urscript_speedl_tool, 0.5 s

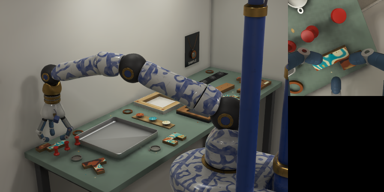R -362 759 1507, -6 100 -4, -98 -5 19, 47, tips 0 -32 132, 27 16 133, -27 16 133. Base. Camera 804, -1 37 93, 100 3 0

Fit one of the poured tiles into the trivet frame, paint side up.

speedl(in_tool([0.002, 0.005, 0.005, 0.00, 0.00, 0.01]), a=5)
rq_move(169)
set_thumb([0.000, 0.000, 0.000])
set_index([0.000, 0.000, 0.000])
set_middle([0.000, 0.000, 0.000])
set_base([0.000, 0.000, 0.000])
